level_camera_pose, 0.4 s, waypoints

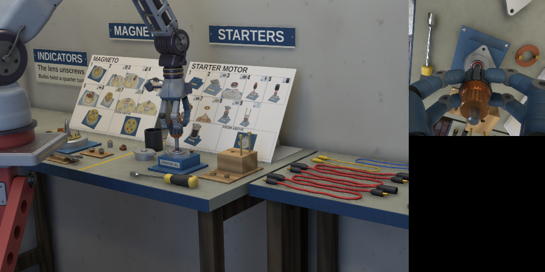R -99 450 1936, 0 100 -3, 30 3 95, 23, tips 18 -21 130, 18 18 130, -18 19 130, -18 -21 131. Base. Camera 573, -1 24 97, 100 4 0
R475613734500600497530503595023t500500500i500500500m500500500r500500500 B500500500

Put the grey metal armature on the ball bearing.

R475619734501600498530502595007t500513493i500478486m500478486r500526483 B500499500
